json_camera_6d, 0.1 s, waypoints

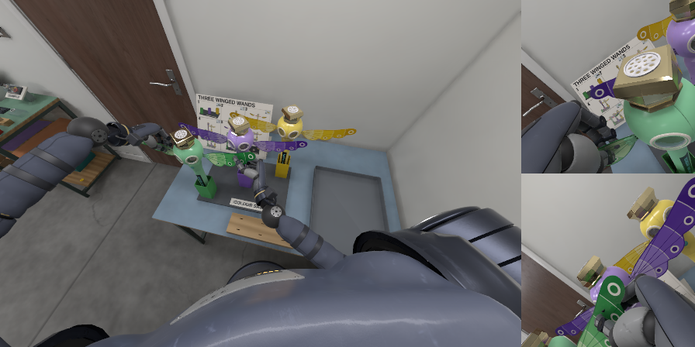R -81 -47 588, -87 -43 22, 48 -76 42, 0, tips 23 46 122, 23 55 126, 7 50 124, -10 43 56, -22 42 51. L -340 -92 628, 13 48 87, -29 86 -43, 0, tips 9 -42 124, 24 -52 124, 5 -52 124, -13 -51 122, -29 -52 110. Base. Head -16 57. Camera 810, 0 -54 -84
{"right": {"position": [-0.081, -0.047, 0.588], "rotation": [0.011, -0.480, -0.877, 0.485, -0.765, 0.424], "gripper": 0.000, "thumb": [0.023, 0.046, 0.122], "index": [0.023, 0.055, 0.126], "middle": [0.007, 0.050, 0.124], "ring": [-0.010, 0.043, 0.056], "little": [-0.022, 0.042, 0.051]}, "left": {"position": [-0.340, -0.092, 0.628], "rotation": [0.948, 0.196, -0.253, -0.291, 0.856, -0.428], "gripper": 0.000, "thumb": [0.009, -0.042, 0.124], "index": [0.024, -0.052, 0.124], "middle": [0.005, -0.052, 0.124], "ring": [-0.013, -0.051, 0.122], "little": [-0.029, -0.052, 0.110]}, "base": [0.000, 0.000, 0.000], "head": [-0.280, 0.995]}

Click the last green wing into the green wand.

{"right": {"position": [-0.084, -0.047, 0.589], "rotation": [0.010, -0.479, -0.877, 0.488, -0.764, 0.423], "gripper": 0.000, "thumb": [0.014, 0.074, 0.106], "index": [0.018, 0.031, 0.115], "middle": [0.004, 0.036, 0.116], "ring": [-0.010, 0.044, 0.056], "little": [-0.021, 0.041, 0.052]}, "left": {"position": [-0.339, -0.091, 0.629], "rotation": [0.945, 0.201, -0.259, -0.298, 0.854, -0.426], "gripper": 0.000, "thumb": [0.019, -0.078, 0.104], "index": [0.019, -0.038, 0.117], "middle": [0.005, -0.044, 0.120], "ring": [-0.012, -0.045, 0.119], "little": [-0.031, -0.051, 0.110]}, "base": [0.000, 0.000, -0.001], "head": [-0.276, 0.994]}
